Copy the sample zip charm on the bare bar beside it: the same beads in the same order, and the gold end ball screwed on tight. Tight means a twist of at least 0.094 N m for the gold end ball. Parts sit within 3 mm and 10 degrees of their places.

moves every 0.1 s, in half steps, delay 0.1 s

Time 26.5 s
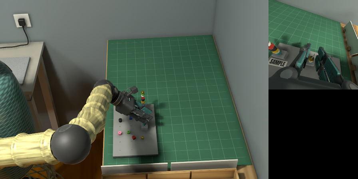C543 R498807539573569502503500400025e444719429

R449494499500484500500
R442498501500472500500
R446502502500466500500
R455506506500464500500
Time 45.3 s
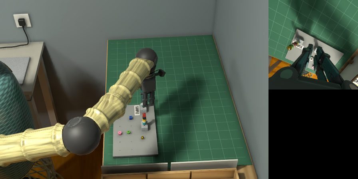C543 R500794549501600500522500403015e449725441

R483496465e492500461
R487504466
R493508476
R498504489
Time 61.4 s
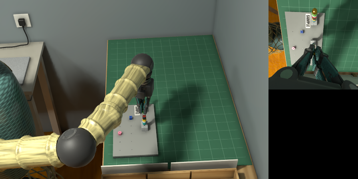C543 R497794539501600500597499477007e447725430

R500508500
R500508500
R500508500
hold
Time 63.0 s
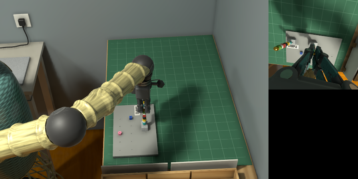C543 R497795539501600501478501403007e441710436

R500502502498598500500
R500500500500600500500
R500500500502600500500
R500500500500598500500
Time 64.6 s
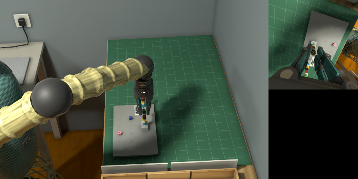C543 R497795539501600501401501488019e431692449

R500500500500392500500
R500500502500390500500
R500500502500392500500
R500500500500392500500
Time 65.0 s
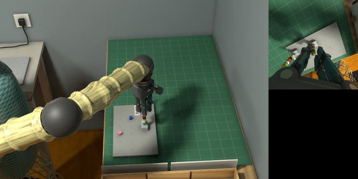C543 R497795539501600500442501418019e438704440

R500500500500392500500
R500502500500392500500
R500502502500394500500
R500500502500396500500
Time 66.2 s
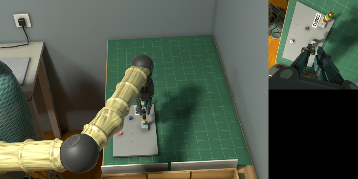C543 R497795539501600501597499523019e448731429

R498500502500398500500
R500500500500396500500
R500502500498396500500
R500500500498396500500
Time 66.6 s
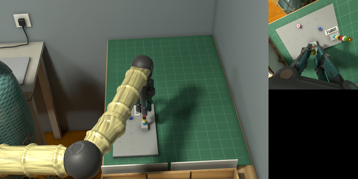C543 R497796539501600501552499586019e450738428

R500500502500400500500
R500500500500402500500
R500500500500400500500
R498500502500400500500e506528499
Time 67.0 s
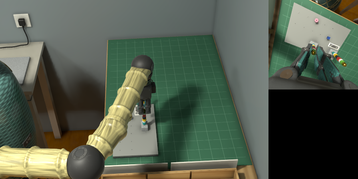C543 R497795539501600501477500597019e451743428

R500500502500402500500
R500500500500402500500
R500500500500430500500
hold
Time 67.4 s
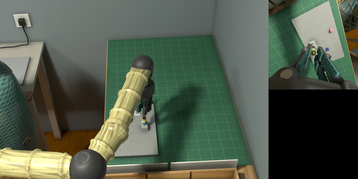C543 R497796539500600501418500557019e453748428

hold
R498500500500500500500
hold
R500500500500500500481
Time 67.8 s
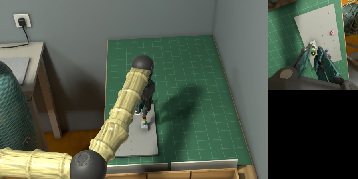C543 R497796539500600501415500552019e453748428

R500500500498516500500
R500500500498540500500
R500498502500566500500
R500498500500586500500e497490497
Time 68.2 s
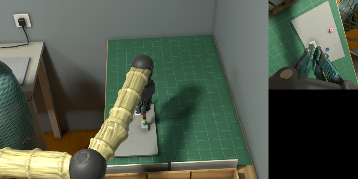C543 R497796539501600500428500569007e453747428

R500500500500596500500
R500500500500600500500
R500498500500600500500
R500498500500600500500
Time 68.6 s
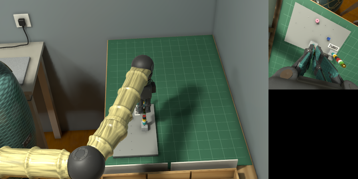C543 R497795539500600500493500600007e452744428

R500500500500604500500
R500498500500604500500
R500500500500604498500
R500498500500604500500e493476503
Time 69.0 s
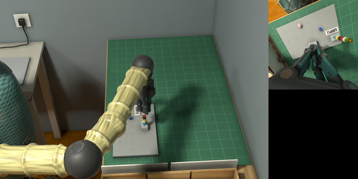C543 R497795539501600501566499575007e450737428

R500498500500604500500
R500500500500604500500
R500498500500604500500
R500498502500602500500
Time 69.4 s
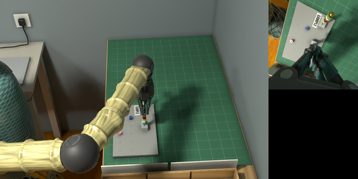C543 R497796539501600501600499505007e448731429

R500498502500604500500
R500500500500604500500
R500500500500604500500e488468508
R500498500500604500500
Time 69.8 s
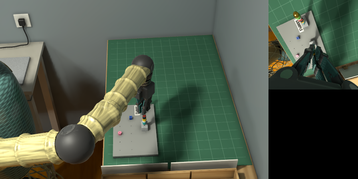C543 R497795539500600501574500432007e446723431

R500498500500604500500
R500498500500604500500
R500498500500604500500
R500498500498604500500
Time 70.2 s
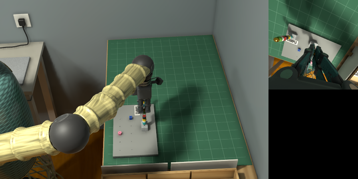C543 R497795539500600501503501400007e443715434

R500498500498606500500
R500498502500608498500
R500498500500610498500
R500498500500608500500
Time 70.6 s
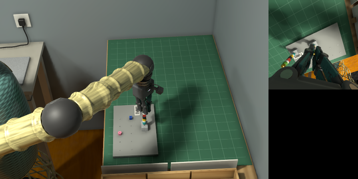C543 R497795539501600501429501430007e438704440

R500498500500608500500
R500498500498610500500
R498498500500608500500
R500500502500584500500
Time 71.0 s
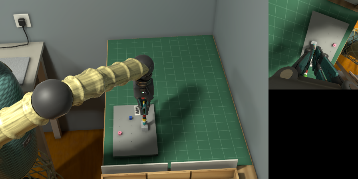C543 R497795539501600500400501506007e432693449

R500498500500540500500
hold
hold
R500500500
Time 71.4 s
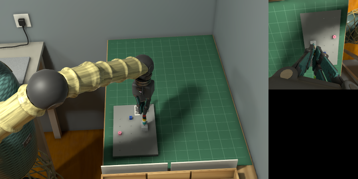C543 R497795539501600501406501534007e428688454

R500500500500486500512
R500500500500464500500
R500500500500438500500
R500500500500412500500
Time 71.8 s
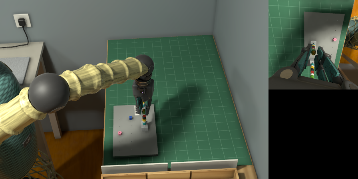C543 R497795539501600501401501515019e430690452

R500500500500396500500
R500502500500392500500
R500502502500390500500
R500500500500390500500
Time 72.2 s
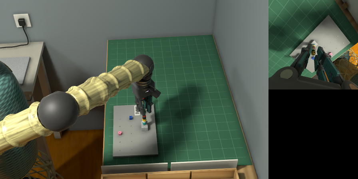C543 R497795539501600500420501440019e436700443

R500500500500392500500
R498500500500392500500
R498502500500392500500
R500502502500394500500
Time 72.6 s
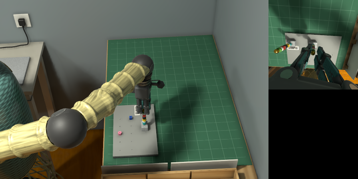C543 R497795539501600500490500400019e441711436

R500500502500396500500
R500500500500398500500
R500500500500396500500
R500500500500396500500
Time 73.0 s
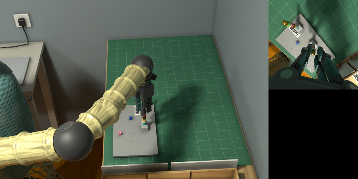C543 R497795539501600500565499424019e445720432

R500502500500398500500
R500500502500396500500
R498500500500396500500
R500500500500398500500
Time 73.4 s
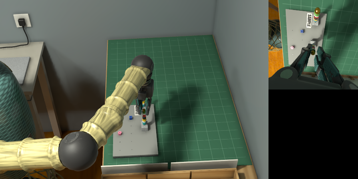C543 R497795539501600501600499494019e448729430

R500502500498396500500
R500500502500396500500
R500500502500396500500
R500500500500396500500
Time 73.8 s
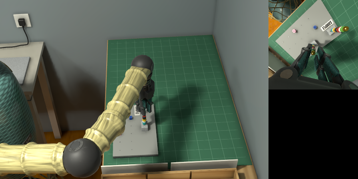C543 R497795539501600501575499567019e450736428

R498500500498396500500
R500500500500398500500
R500502500500400500500e508530500
R500500500500400500500
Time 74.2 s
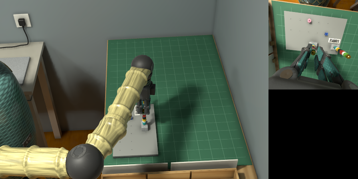C543 R497796539501600501505499600019e451741428

R500500502500400500500
R500500502500402500500
R500500500500402498500
R500500500500414498500
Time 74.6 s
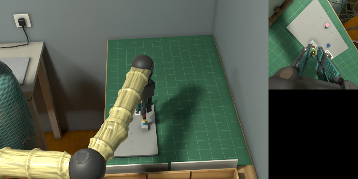C543 R497795539501600501435500576019e452746428

R498500500498452500500
hold
R500500502500498500500
hold
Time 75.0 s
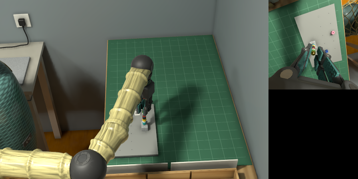C543 R497796539501600500415501552019e453748428

hold
R500498500500524500481e500500500
R500498500500550500500
R500500500500574500500
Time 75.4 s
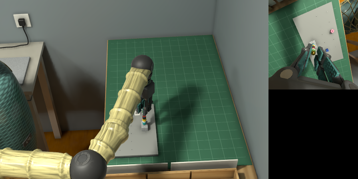C543 R497796539501600501422500562014e453748428

R500500500500590500500
R500500500500598500500e496484499
R500500500500600500500
R500498500500600500500
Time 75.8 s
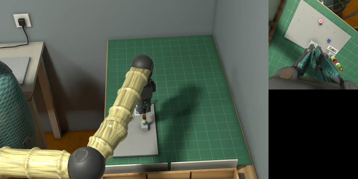C543 R497796539501600500479500598007e452745428

R500498500500602500500
R500500500500604500500
R500500500500604500500
R500500500500604500500e494478501
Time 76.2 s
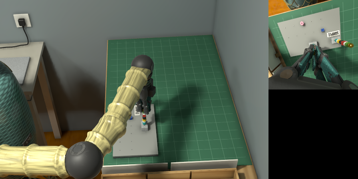C543 R497796539501600500555500583007e451739428

R500498500500602500500
R500498500500602500500
R500498502500604498500
R500498502500604498500
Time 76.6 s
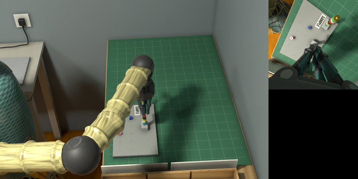C543 R497796539500600500598500520007e449733429

R500500500500604500500
R500500500500604500500e490470506
R500498500500604500500
R500498500500604500500
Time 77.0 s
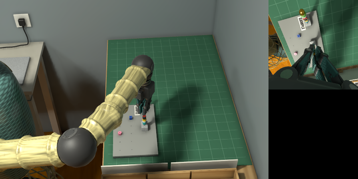C543 R497796539500600500582500443007e447726431

R500498500500602498500
R500498500500604498500
R500498500500604500500
R500498500500604500500
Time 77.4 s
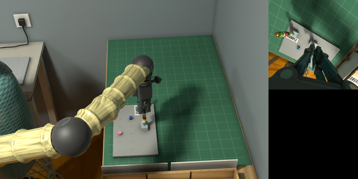C543 R497795539501600501517500401007e444717433

R500498500500606500500
R500498500500606500500
R500500500498608500500
R500500500498608500500
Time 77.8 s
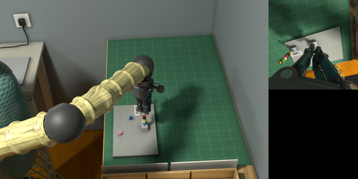C543 R497795539500600501440501420007e440707438

R500498502500610500500
R500498500500610500500
R500498500498608500500
R500498500498604500500
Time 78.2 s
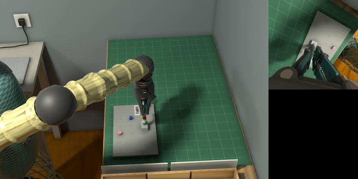C543 R497795539500600501400500492007e434696446

R500498502500572498500
R500498500500528498500e492490506
R500500498500504500500
hold
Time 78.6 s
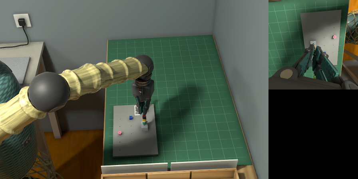C543 R497795539501600500406501533007e430690452

hold
R500500502500478500512
R500500502500450500500
R500500498500422500500
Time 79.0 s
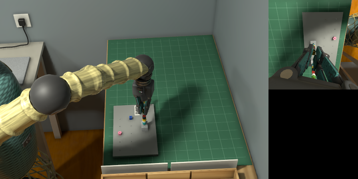C543 R497795539500600501402500521019e431691451

R498498500500402500500
R500500500500394500500
R500502500500392500500
R500502500502390500500
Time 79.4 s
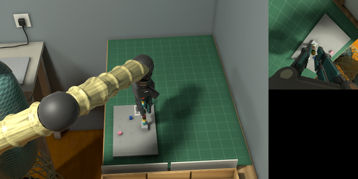C543 R497795539501600500414501449019e436700443

R500500502502392500500
R500500500500390500500
R500500500500390500500
R498500502500394500500
